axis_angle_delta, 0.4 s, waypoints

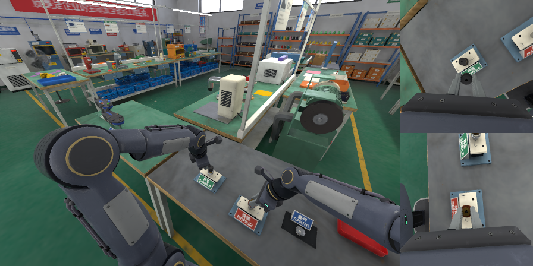R 438 82 102, 0 41 -91, 100 0 0, 18. L 432 323 166, 37 2 -93, -58 -77 -25, 24. Base. Camera 43 55 666, 66 50 -57, 61 -79 0

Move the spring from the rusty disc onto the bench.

right position: 0.0 0.0 -1.1; gripper: 1.0
left position: 0.0 0.0 0.0; gripper: 1.7
base: 0.0 0.0 0.0
